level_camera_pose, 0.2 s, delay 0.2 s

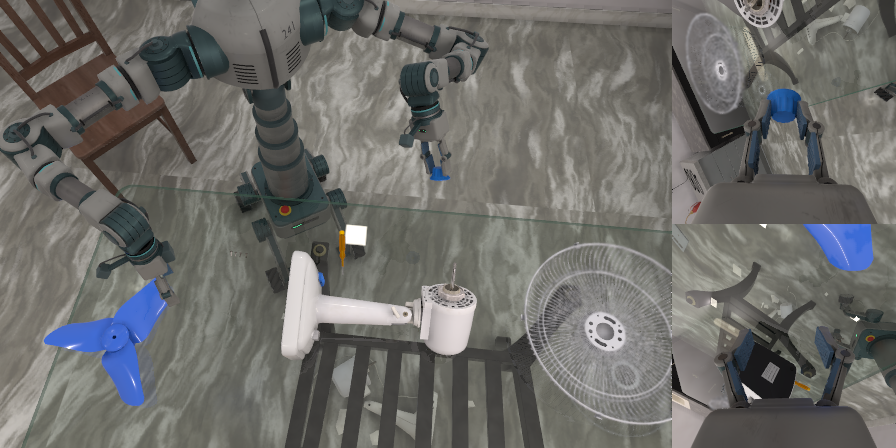R -401 986 329, 10 97 -24, -39 26 88, 78. L 221 924 599, 28 82 -50, -71 53 47, 33. Base. Camera 1204, -2 90 44, 100 2 0
R400746332510597476461526588078 L555731400528582450429553547033 B500500500

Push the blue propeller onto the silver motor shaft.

R378753324506599486463515592078 L555731400528582450429553547023
